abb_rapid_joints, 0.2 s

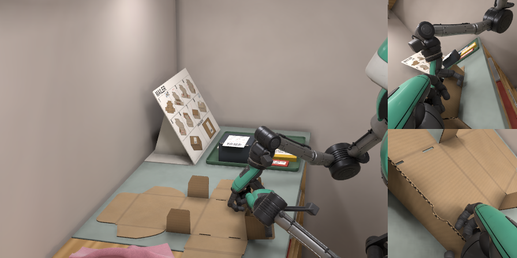R joints 47 20 -40 107 30 -102 32, 491 -58 6, -30 -7 -95, 92 23 -31, 23, tips 16 20 106, 17 73 105, 6 44 71, -10 40 63, -21 39 57. L joints 13 31 -5 122 84 -71 -49, 430 86 54, 13 -46 -88, -23 84 -48, 36, tips 19 -9 108, 16 -76 108, 6 -44 74, -10 -40 66, -22 -39 59. Torso joints 177. Base. Camera 240 1416 736, 26 -91 -31, -96 -27 -1
T_ROB_R: MoveAbsJ [46.9,19.8,-40.3,106.7,29.9,-101.6,32.4], vmax, fine, tool0;
T_ROB_R: g_MoveTo 22.9;
T_ROB_R: Set_thumb [16.4,20.5,105.5];
T_ROB_R: Set_index [16.9,73.2,105.1];
T_ROB_R: Set_middle [6.0,43.6,71.3];
T_ROB_R: Set_ring [-9.9,40.1,63.3];
T_ROB_R: Set_little [-21.4,39.0,57.4];
T_ROB_L: MoveAbsJ [13.2,30.8,-5.5,121.9,84.4,-70.9,-49.4], vmax, fine, tool0;
T_ROB_L: g_MoveTo 35.6;
T_ROB_L: Set_thumb [18.7,-9.4,108.5];
T_ROB_L: Set_index [16.1,-75.9,107.6];
T_ROB_L: Set_middle [6.2,-43.9,74.5];
T_ROB_L: Set_ring [-9.7,-40.3,66.0];
T_ROB_L: Set_little [-21.7,-39.3,59.5];
Set_torso [176.9];
Set_base [0.0,0.0,0.0];

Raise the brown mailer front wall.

T_ROB_R: MoveAbsJ [46.7,19.6,-40.6,104.4,30.7,-101.9,31.7], vmax, fine, tool0;
T_ROB_R: g_MoveTo 21.9;
T_ROB_R: Set_thumb [16.6,22.2,105.5];
T_ROB_R: Set_index [16.5,74.5,107.2];
T_ROB_R: Set_middle [6.0,43.5,69.0];
T_ROB_R: Set_ring [-9.9,41.1,61.3];
T_ROB_R: Set_little [-20.6,40.0,56.2];
T_ROB_L: MoveAbsJ [13.8,32.7,-1.4,119.4,89.4,-73.3,-51.7], vmax, fine, tool0;
T_ROB_L: g_MoveTo 33.3;
T_ROB_L: Set_thumb [15.7,-11.4,107.5];
T_ROB_L: Set_index [16.4,-75.8,107.9];
T_ROB_L: Set_middle [6.2,-43.9,73.9];
T_ROB_L: Set_little [-21.6,-39.3,59.6];
